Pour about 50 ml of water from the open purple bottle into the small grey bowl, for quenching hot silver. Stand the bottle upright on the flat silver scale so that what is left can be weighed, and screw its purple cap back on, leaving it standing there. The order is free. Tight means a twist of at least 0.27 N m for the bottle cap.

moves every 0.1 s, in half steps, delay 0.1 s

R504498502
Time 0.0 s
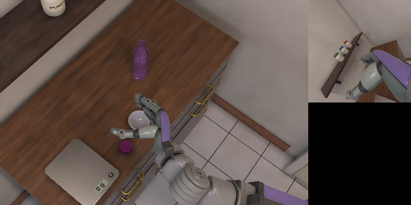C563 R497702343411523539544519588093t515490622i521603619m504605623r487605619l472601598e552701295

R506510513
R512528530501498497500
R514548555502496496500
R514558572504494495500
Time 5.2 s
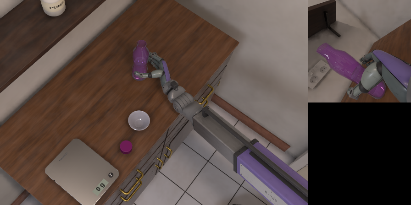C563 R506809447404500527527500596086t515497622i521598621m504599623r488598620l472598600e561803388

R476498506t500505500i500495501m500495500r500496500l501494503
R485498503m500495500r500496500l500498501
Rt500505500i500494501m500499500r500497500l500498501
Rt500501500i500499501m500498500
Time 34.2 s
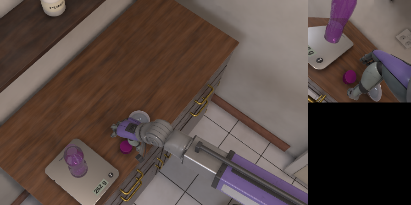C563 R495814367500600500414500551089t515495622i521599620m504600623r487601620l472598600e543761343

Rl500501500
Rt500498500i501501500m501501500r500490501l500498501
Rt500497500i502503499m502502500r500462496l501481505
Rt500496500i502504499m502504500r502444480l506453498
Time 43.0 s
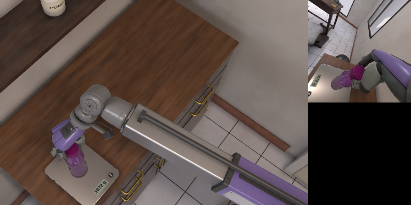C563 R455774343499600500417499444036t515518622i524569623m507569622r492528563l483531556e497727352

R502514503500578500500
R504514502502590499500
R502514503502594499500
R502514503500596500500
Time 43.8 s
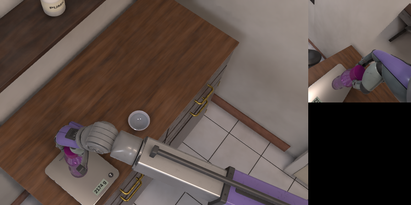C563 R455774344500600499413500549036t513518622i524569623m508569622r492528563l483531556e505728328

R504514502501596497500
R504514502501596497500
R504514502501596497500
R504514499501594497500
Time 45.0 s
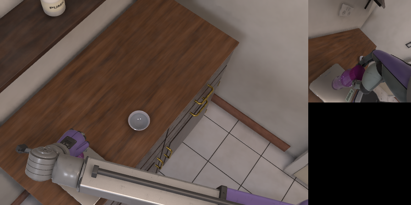C563 R456774344499600501548500588036t513518622i524569623m508569622r492528563l483531556e471727313

hold
R502504499
R502498499t505532490i497482495m498484494r500500499l500500501
R503496501t501511498i499494499m499494498r500500499
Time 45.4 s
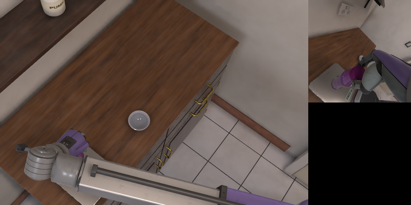C563 R456774344500600500548500588036t513518622i524569623m508569622r492528563l483531556e470727314

Rt500500499i500501500m501500500r499500500l501500500
R503498501t500500499m501501500r499500500l501500500
Rt500500499i500501500m501501500r500500499
Rt500499500r500500499
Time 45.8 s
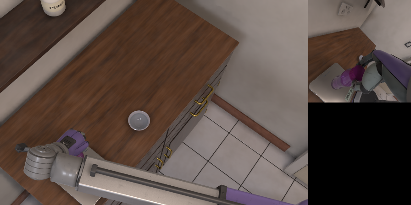C563 R456774344500600500548500588040t513516621i525571623m508571623r492528564l483531556e470727314

Rt500497500i500502500m500502500
Rt500496500i499508500m500507500r500500503l500500504
Rt501495500i499512499m499511499r500501506l500500509
Rt502495501i499511500m499511500l500500507
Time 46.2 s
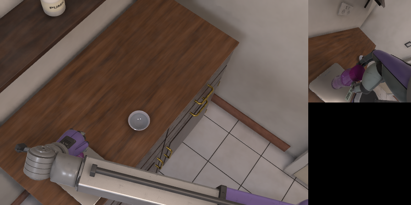C563 R456774344500600500548500588049t513512621i524576623m508576623r492528565l482530558e470727314

Rt502495501i500509500m499509501r499502509l500501509
Rt501498500i500504500
R503498501501498502500m499502500r499502506l500502505
R503498501501486502500r500501503l501501502
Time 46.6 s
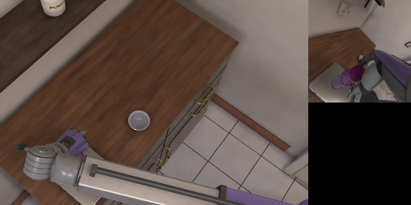C563 R456774344500600500548500588064t515508622i524587623m507587623r491530576l482531567e470727314

R503496501500468500500l500501502
R503496501500442500500l500501502
R501496502500420500500
R503496501501410502500
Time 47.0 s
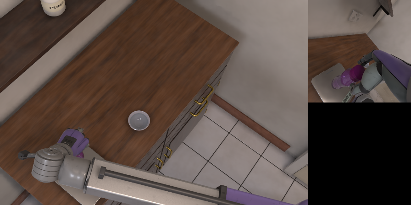C563 R455774344500600500524500597063t515508622i524587623m506587623r491531578l482532570e475727312

R503496501501406502500
R503496501499406503500
R501496502499406503500
R500496500499408503500
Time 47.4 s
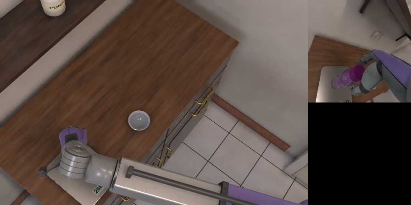C563 R455774344501600500465500594063t515508622i524587623m506587623r491531578l482532570e491727314

R500496500501406502500
R502496499499406503500
R503496501498408501500
R503496501498406501500
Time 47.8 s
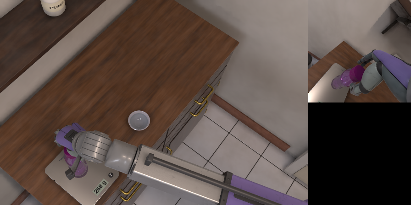C563 R455774344501600500418500557063t515508622i524587623m506587623r491531578l482532570e502727322

R502496499498404501500
R502496499497406502500
R503496501497406502500
R503496501498406501500
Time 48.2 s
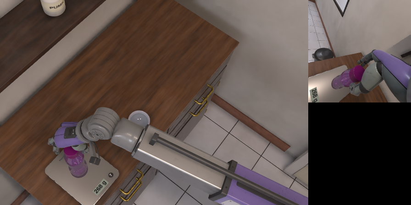C563 R454773344501600501400501499063t515508622i524587623m506587623r491531578l482532570e505727336

R504496499498408501500
R503496501498424501500
R503496501496446501500
R503496501497470499500
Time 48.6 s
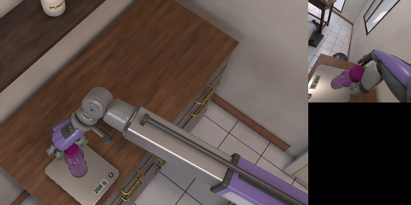C563 R454773343500600501415500447063t515508622i524587623m506587623r491531578l482532570e500726349

hold
hold
hold
R504496499
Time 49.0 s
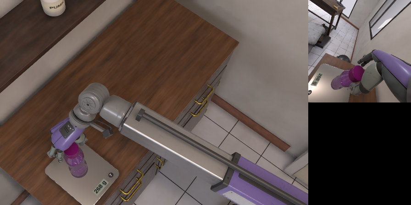C563 R454773343500600500420500440063t515508622i524587623m506587623r491531578l482532570e497726352

Ri500499500m500498500
Rt500504500i500495500m500495500
R504498499t500507500i500492500m500492500
Rt500510500i500490500m500490500
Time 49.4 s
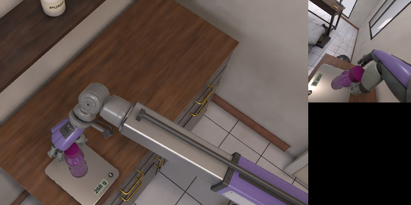C563 R455773343500600500420500440058t515510622i524584623m506583623r491531578l482532570e497726352

Rt500509500i500489500m500489500
Rt500507500i500489500m500489500
Rt500506500i500494500m500495500
Rt501502499m500497499
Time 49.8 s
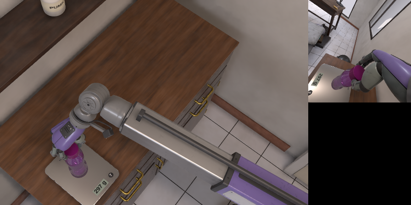C563 R455773343500600500420500440040t515517622i524572623m506572623r491531578l482532570e497726352

Rt502520495i499490498m500491496r500499497l501499498
Rt504534488i498482495m499483493r500499496l502499496
R503498501t504538485i497480494m499481492r500499496
R503502501t504540484i497476494m499478492r500499496l502500496
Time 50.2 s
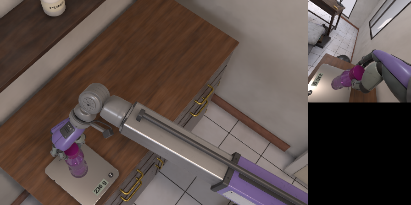C563 R455773343500600500420500440036t515519621i524570623m505570622r492530575l483531567e497726352

R503506501500502500500r500499496l501499496
R503510501500512500500r500499496l501499496
R504514502500526500500t504540483r500499496l501499496
R502516503500550500500t504540484r500499496l501500496
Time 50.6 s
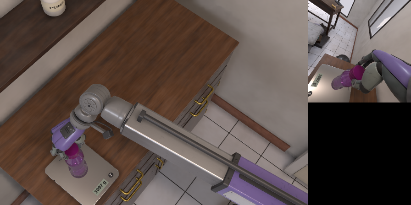C563 R455773343500600500418500443035t515519622i525569623m504569623r492529571l483530562e497727352

R502516503500572500500r500499496
R502514503500586500500i496477493m501478491r500499496l500500498
R502514503500592500500
R502516503502590499500r500500497l500501499
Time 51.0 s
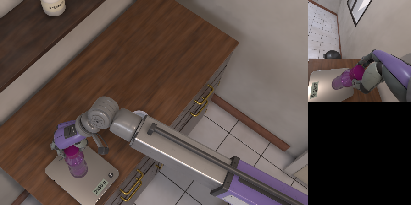C563 R455773343500600499401500486035t514519622i525569623m506570623r492528567l484530558e504727343

R502516503502592499500
R502514503502590499500
R502516503500588500500t506540484r500501497
R502520503502574499500
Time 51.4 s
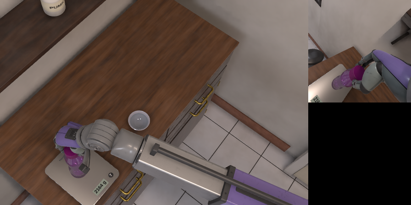C563 R455774344500600499410500543035t513518622i526569623m507570623r492528566l483531557e505727329

R504524502502560499500
R504528502502548499500
R504530502499544498500
R501532502499544498500
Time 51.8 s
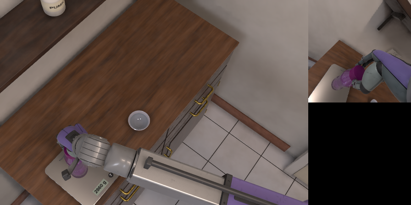C563 R455774344499600500432499574035t513518621i526569623m507570623r492529564l483531557e501728320

R501534502501544497500
R500532500501544497500
R500532500499542498500
R498532501499528498500
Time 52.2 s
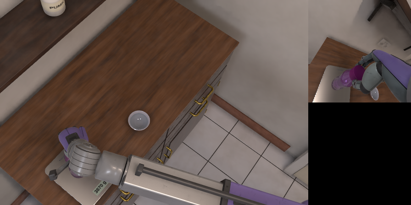C563 R455774344499600501455499590035t512519621i526568623m507570623r492529564l483531557e496728316

R498532501498514497500
hold
R501532502499502498500
hold
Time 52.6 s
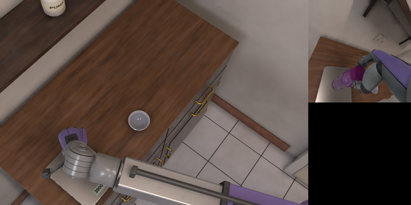C563 R454774344499600500464500593035t510519621i526568623m507570623r492529564l483531557e492728314

hold
R500534500499516498500
R498536501499530498500
R498536501498540497500
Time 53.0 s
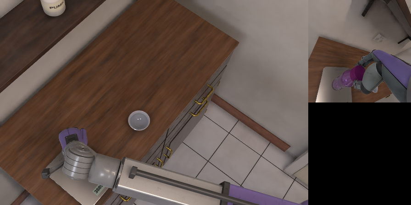C563 R455774344499600501469499595035t509519621i526568623m507570623r492529564l483531557e492728314

R497536502498542497500
R497536502499542498500
R497536502497542499500
R498536504497542499500
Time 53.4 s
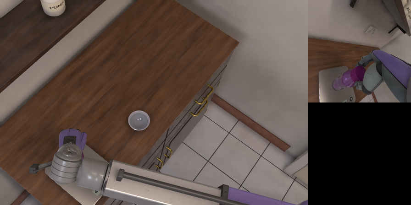C563 R454774344499600501494499600034t503520620i526567623m508571623r492529564l483531557e485728312

R498536504496544498500
R498536504499544498500t517538486
R498536504499542498500
R498536504497542499500
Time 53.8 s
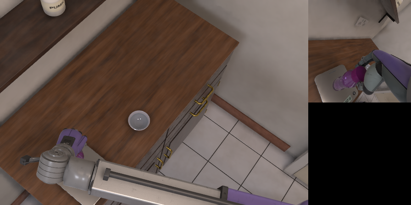C563 R454775345499600501520499598032t497521619i525564622m508571622r492529564l483531557e477728312

R499536503496540498500
R499536503497530499500
hold
hold
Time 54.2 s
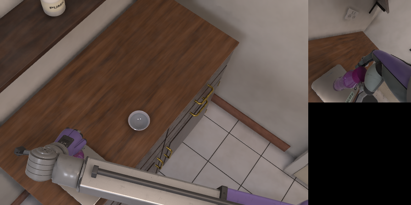C563 R454775346500600501540499591030t494521618i525562622m509571622r492529564l483531557e470728314

hold
R502524499497486499500
R502514496497470499500
R506504494497460499500
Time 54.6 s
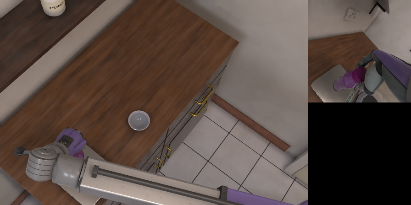C563 R454774345500600501536499593031t495520619i525563622m509571622r492529564l483531557e470728314

R507498496498460501500t516529493i497487496m497483494
R506498498498474501500t503511498i499494498m499494498r500500499
R504498499498488501500t495501499i500498500m501500500r500500501l501500500
Rm501501500r499500500l500500499
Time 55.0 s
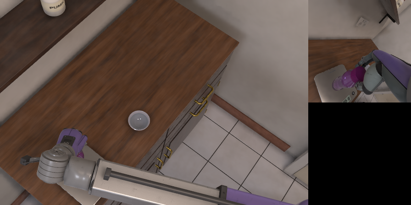C563 R454774345500600500515500599035t500518620i526566622m507571623r492529564l483531557e478727312

Rt497501499i499499500m501501500r500500499l499500500
Rt499501499m501501500r500500499l500500501
Rt500499499i500502500m501503500l500500501
Rt506495500i500509500m500507500r500500503l501499504
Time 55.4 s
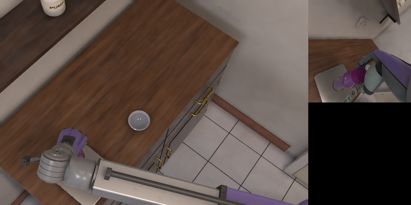C563 R454774345500600500515500599037t495517619i525565623m509573623r492529565l483531556e478727312

Rt513494502i500515500m499510500l500499506
Rt516494503i499516500m498511500r499502509l500500506
Rt512494502i499513500m498511500l499501509
Rt507493501i499509500m499511500r500501505
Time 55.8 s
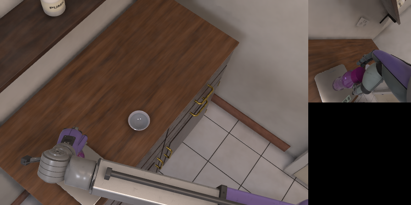C563 R454774345500600500515500599057t509510621i525581623m507585623r492530571l483531562e479727312

Ri499507500m499507500r500501503l500501504
Rt502497500i499505500m500502500r500501503l500501502
R503494501l500501502
R503476501t501496500i500504499m500502500l500501502
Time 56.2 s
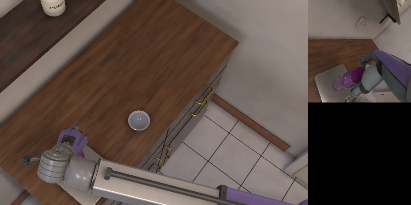C563 R454774345500600500515500599072t514504622i524591623m507592623r492531577l482532568e478727312

R504454499t500498500i500502499m500501500l500501502
R511434498506496501500t500495500i500505499m500504500
R520428494510490501500t500498500i500502500m500502500
R532442486518482502500t500495500i500504499m500505500
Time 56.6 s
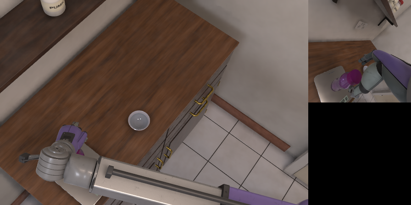C563 R455765345500600502513498599079t515501622i524595622m507595623r492531578l482533570e479721312

R543462482525478502500t500497500i500502500m500502500
R549478480530476502500t500495500i500504499m500505500
R550480482530474502500t500499500i500501500m500501500
R547482481530474502500t500496500i500504499m500504500
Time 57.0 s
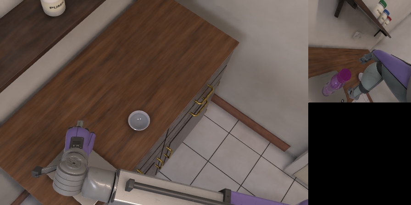C563 R462758342497598518499482598087t515496622i524598621m507599623r492531578l482533570e490718304

R546484482527476501500t500498500i500502500m500501500
R540486484525480502500t500496500i500504499m500504500
R536486486523482502500t500499500i500501500m500501500
R533488488520484501500t500497500i500502499m500503500
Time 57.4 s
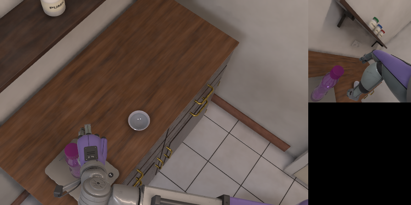C563 R470755339492594534485465592093t515493622i524601620m507602623r492531578l482533570e505722295

R531490489517484501500
R528492491516486502500i500502499m500503500
R522492493511490502500
R514494496507494503500
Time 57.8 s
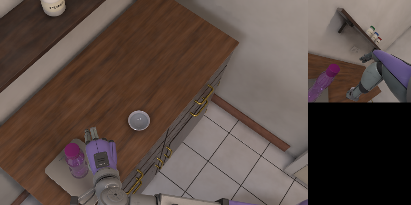C563 R475753337488589543476455586093t514491622i524603619m507605623r492531578l482533570e515725291

R507498500503498501500
hold
hold
R503498501
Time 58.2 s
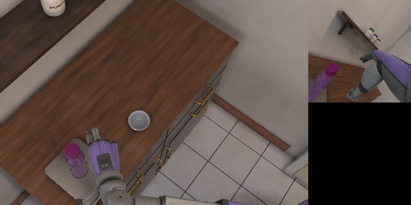C563 R476753337487588545475453585093t514491622i524604619m507605623r492531578l482533570e518726290

hold
hold
hold
hold
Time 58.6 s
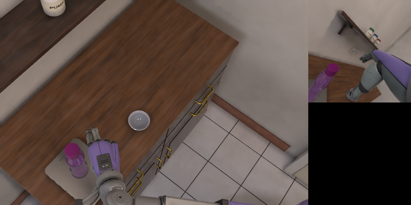C563 R476753337487588545475453585093t514491622i524604619m507605623r492531578l482533570e518726290

hold
hold
hold
hold
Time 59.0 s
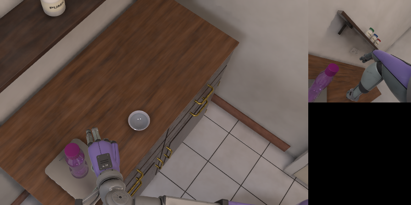C563 R476753337487588545475453585093t514491622i524604619m507605623r492531578l482533570e518726290

hold
hold
hold
hold
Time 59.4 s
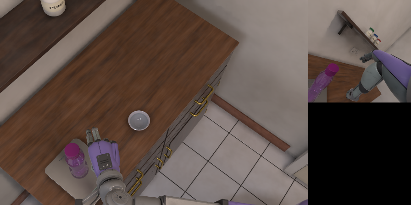C563 R476753337487588545475453585093t514491622i524604619m507605623r492531578l482533570e518726290

done
